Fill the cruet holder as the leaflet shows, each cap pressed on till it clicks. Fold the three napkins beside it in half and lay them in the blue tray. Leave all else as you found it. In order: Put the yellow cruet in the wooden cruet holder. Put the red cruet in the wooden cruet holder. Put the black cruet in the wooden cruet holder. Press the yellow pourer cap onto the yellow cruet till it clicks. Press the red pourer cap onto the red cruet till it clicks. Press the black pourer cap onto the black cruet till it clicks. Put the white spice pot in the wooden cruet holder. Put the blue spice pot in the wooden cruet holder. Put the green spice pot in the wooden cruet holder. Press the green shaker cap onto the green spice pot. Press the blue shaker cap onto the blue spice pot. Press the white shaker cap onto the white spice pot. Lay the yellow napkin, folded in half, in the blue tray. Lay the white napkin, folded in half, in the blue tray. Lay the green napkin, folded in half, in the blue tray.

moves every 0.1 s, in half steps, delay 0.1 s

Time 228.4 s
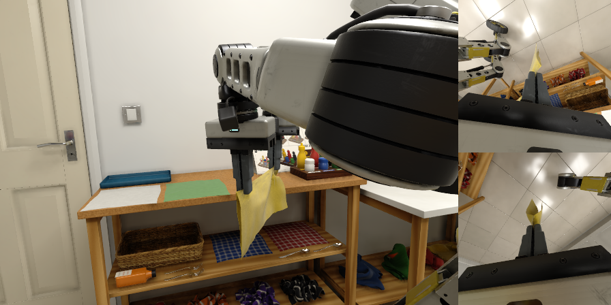C509 R523539402496599490591500459002e575493458 L503539359504599509409500542002e523503287

R501500497 L499500496 B512500539
R501500497 B516501549
B519501558
B521502565
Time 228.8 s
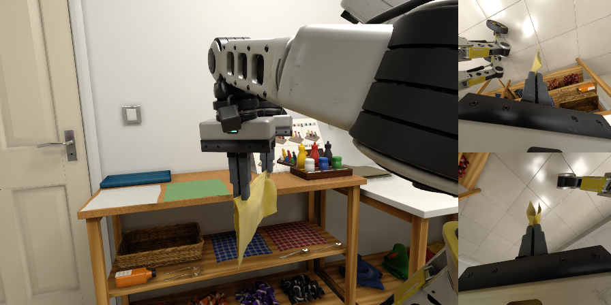C509 R516539393497599490595500470002e559493454 L501539347503599510405500530002e531503278

B523502571
R499500498 B525502576
L499502498 B526501579
B526502580
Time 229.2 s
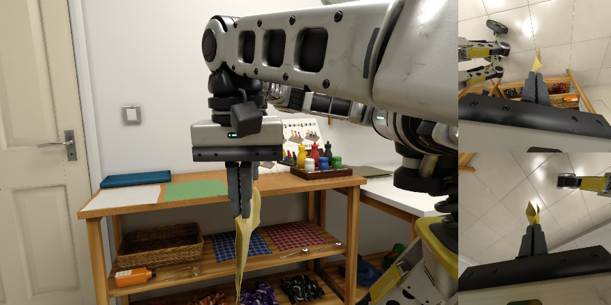C509 R506539375500599490600500491002e534493443 L501539327501599510400500509002e546504266

B526502579
B525502576
B523501572
B521501566
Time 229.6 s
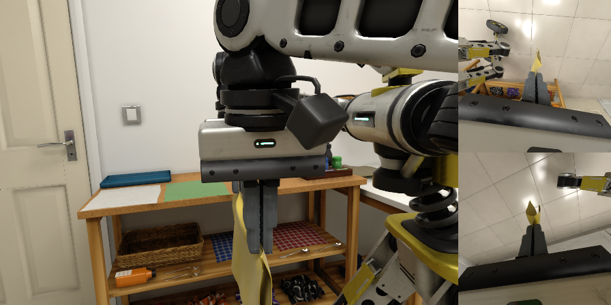C509 R500539354502599490599500515002e512493427 L506539306499599510401500486002e564504257

B519501559
B517501551
B514501541
R499500503 B510501530
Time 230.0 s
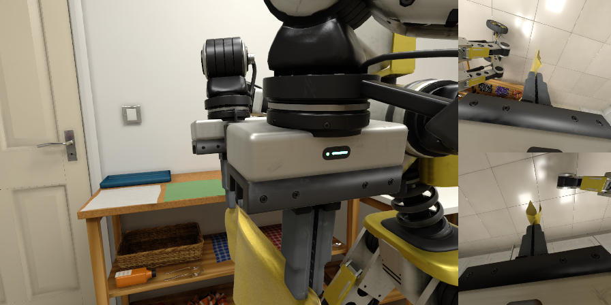C509 R498539338504599490595500531002e499493414 L513539292497599510405500469002e577504254

B506500519
L499498503
B505500501
B513500499
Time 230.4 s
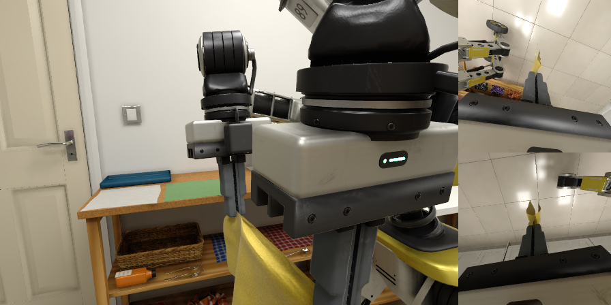C509 R498539334504599491593500536002e495493411 L515539289496599510406500465002e579503253

R498500501 L497502499 B524500500
B534500500
B543500500
B550500500
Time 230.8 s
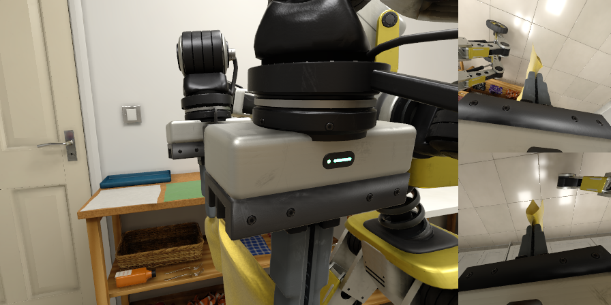C509 R487539332504599490593500536002e482493409 L504539287496599510406500465002e565503251

B556500500
B561500500
B566500500
B569500500
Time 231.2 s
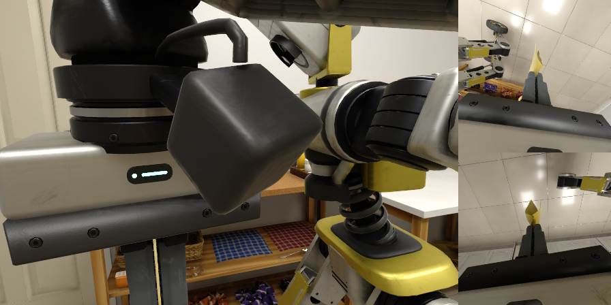C509 R466539329504599490593500536002e464493406 L483539284496599510406500465002e547503248

B570500500
B569500500
B567500500
B565500500
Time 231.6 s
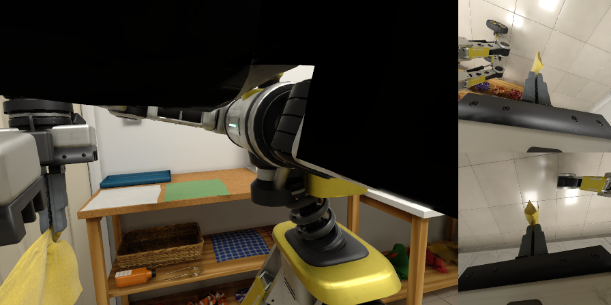C509 R433539324504599490593500536002e427493400 L449539279496599510406500465002e510503242

B561500500
B555500500
B547500500
B539500500
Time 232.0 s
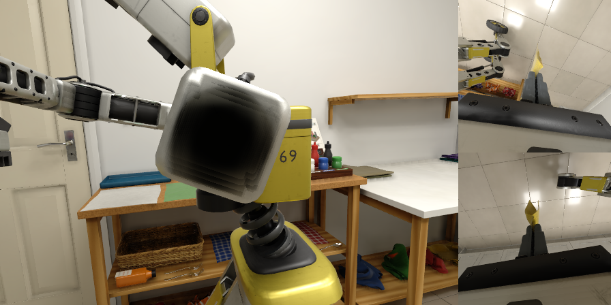C509 R408539320504599491593499536002e403493396 L424539275497599510406500465002e487503239

B531500500
B522500500
B512500500
B504500499
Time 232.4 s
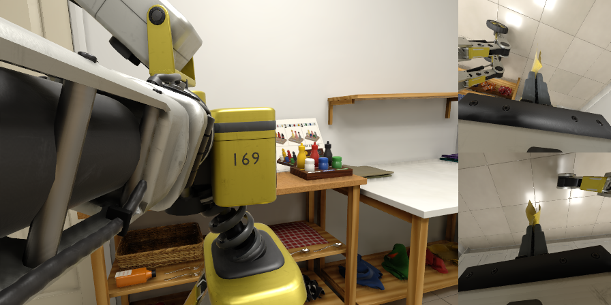C509 R396539318504599491593499536002e393493395 L412539273497599510406500465002e477503237

B502500494
B503500487
B505500479
R498500501500502500500 B508500472
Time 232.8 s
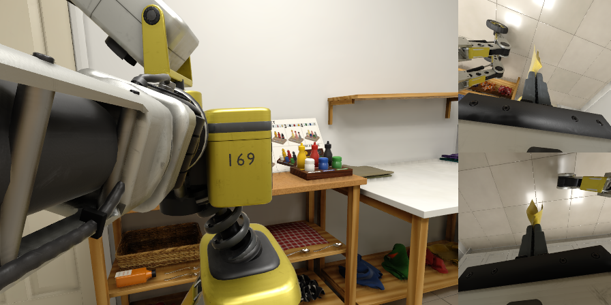C509 R395539319504599490594500534002e393493396 L410539274496599510406500467002e474503237

R499500503 B510500465
L498500501 B512500459
L498500501 B513499452
B514499446
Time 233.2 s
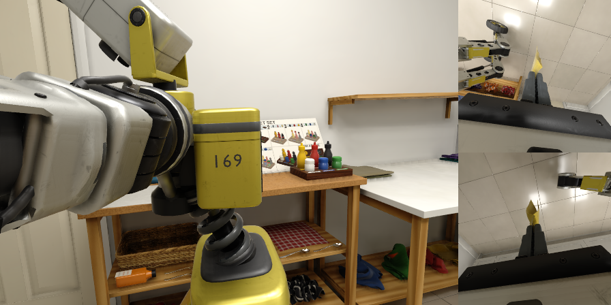C509 R385539329502599490598500522002e393493408 L395539283498599510402500478002e450503239

B516499441
L500500500 B517499436
B518499431
B519499426
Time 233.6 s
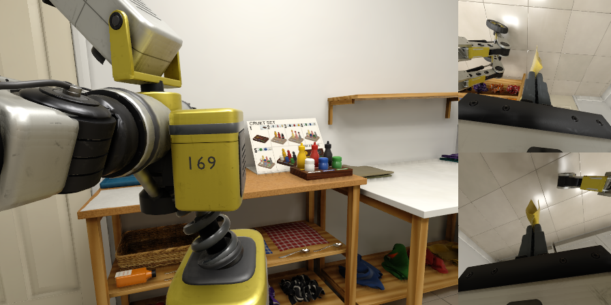C509 R374539345501599490600500506002e394493419 L376539297499599510400500493002e428503244

R501500502 B520499423
B521498420
L501500502 B522498418
B523498416
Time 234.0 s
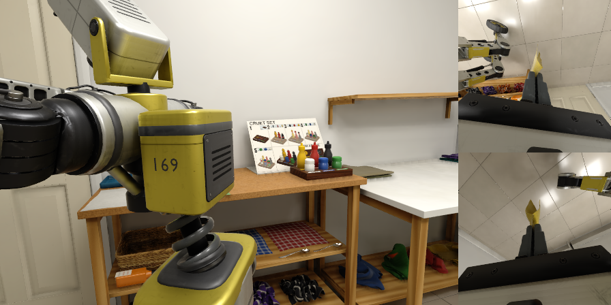C509 R363539370498599490599500483002e399493438 L354539322502599510401500516002e392503259

B523498415
B522498415
B522498415
B522499416
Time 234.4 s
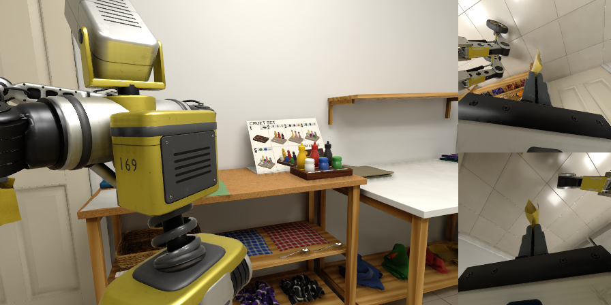C509 R357539403496599491590500456002e413493461 L336539361505599509410500543002e351503293

B522499418
B521498420
B520498422
B519499426
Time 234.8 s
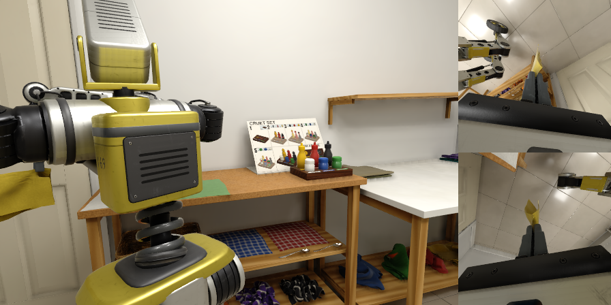C509 R360539432494599492577500436002e428493474 L329539396507599508423500564002e327503327

B519499430
B518499434
B516499439
B514499445
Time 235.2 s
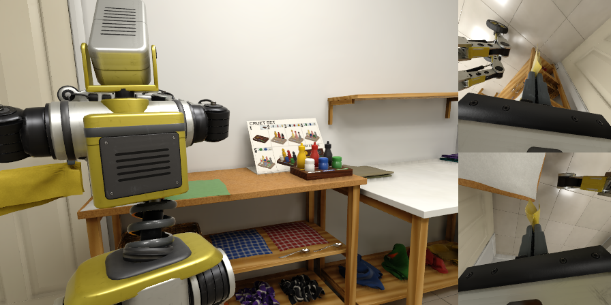C509 R367539453492599493564500423002e439493481 L330539423508599506436500577002e317503351

B513499451
L497500499 B511500457
B510500464
B508500471
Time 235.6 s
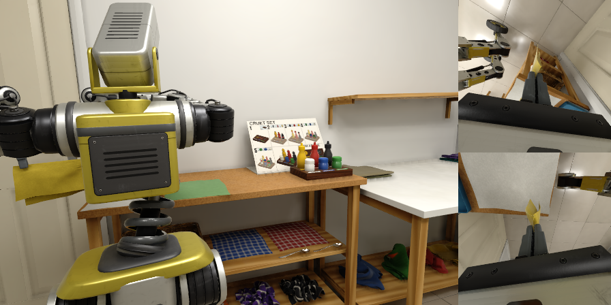C509 R376539469491599494551500414002e451493486 L334539445509599505449500586002e311503375

L499500498 B506500478
R500500500 B504500485
R497500499 L499500496 B502500492
hold
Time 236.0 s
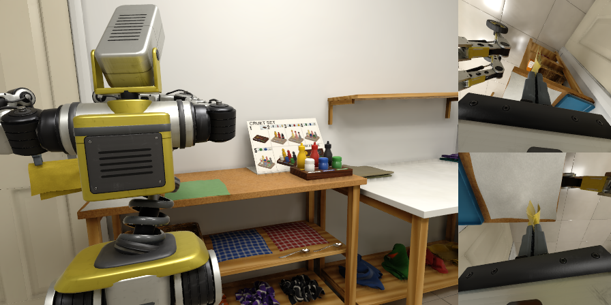C509 R380539476491599495545500411002e457493487 L337539455509599505455500589002e309503387

hold
hold
hold
hold
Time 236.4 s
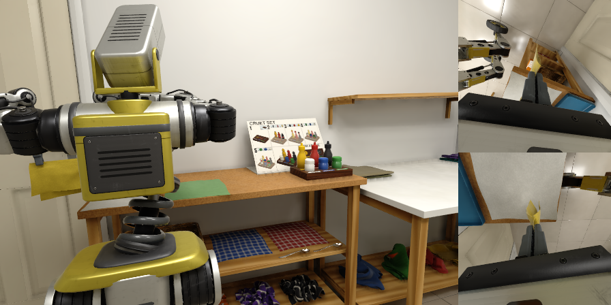C509 R380539476491599495545500411002e456493487 L337539455509599505455500589002e309503387

hold
hold
hold
hold
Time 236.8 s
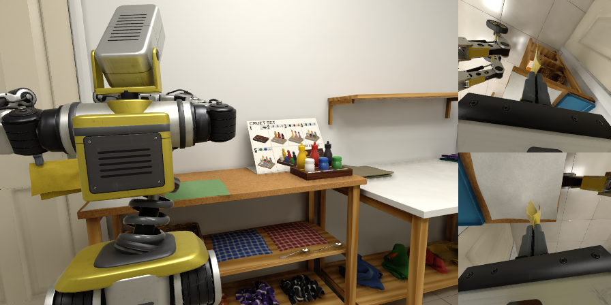C509 R380539476491599495545500411002e456493487 L337539455509599505455500589002e309503387

hold
R504500513503502501500 L502500514503500501500
R507500529507502502500 L506500532505502503500
R513500548509502503500 L510502551509504503500
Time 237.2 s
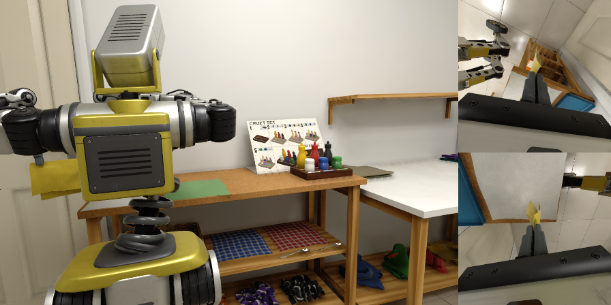C509 R381539478490599497544501410002e458493488 L337539457509599506455499589002e309503390

R516500558511504503500 L514502565512504505500
R518500563512506505500 L516502570514504504500
R519500565514504504500 L514502571514504504500
R519500565514504504500 L514500571514504504500
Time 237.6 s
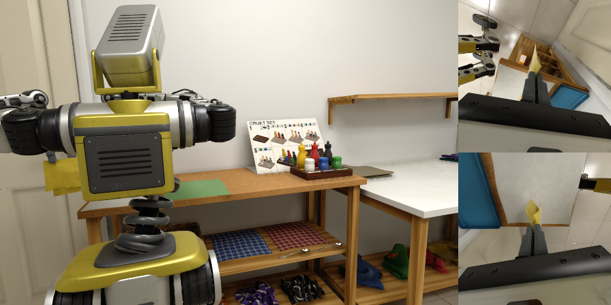C509 R383539489488599504542509409002e462492489 L340539469506599512458491590002e309501397

R519498565514504504500 L514500571512504505500
R518500563512504505500 L515500573512504505500
R516500564512506505500 L515500573514506506500e513484548
R518500563514506504500 L514502571514506506500
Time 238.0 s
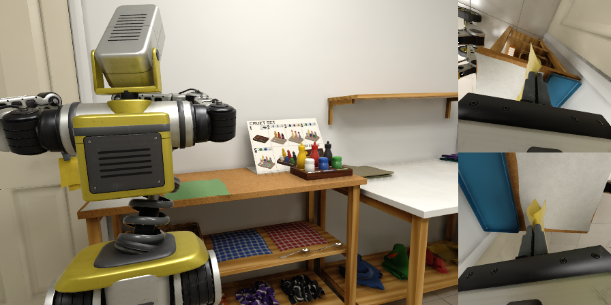C509 R388539504484598515538520410002e468492492 L343539486504597522461481590002e311498411

R518500563514504506500 L514500569514504504500
R516500564513504506500 L514500571514504504500
R516502564512504505500 L514500571514504504500
R519500565514506504500 L514502571514504506500
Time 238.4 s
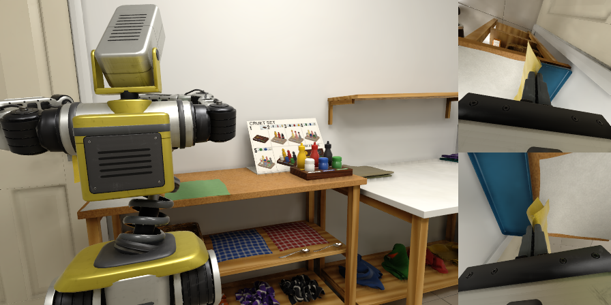C509 R391539518481595524534530411002e473493493 L346540502501595532466471589002e315497421

R518500563514506504500 L514500571514504506500
R518500563514504504500 L516500570514504504500
R518500563512504505500 L514500571514504504500
R518500563512504505500 L514500571512506505500
